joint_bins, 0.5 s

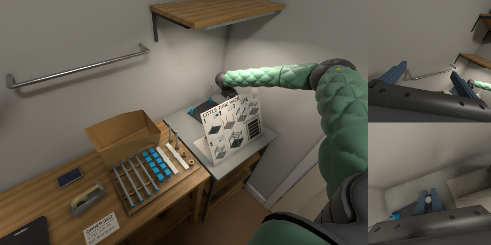R joints 80 54 -107 72 58 -74 115, 863 -668 126, 6 -55 -83, -99 -10 0, 11. L joints 58 92 -43 143 34 -32 -109, 619 333 679, 91 -40 -7, -39 -92 6, 110. Torso joints 849. Base. Head -22 45. Camera 134 -28 811, 66 -26 -71, -37 -93 0

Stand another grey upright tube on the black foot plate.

130 130 129 132 126 126 129 88 128 130 128 129 127 129 130 255 128 128 128 128 128 128
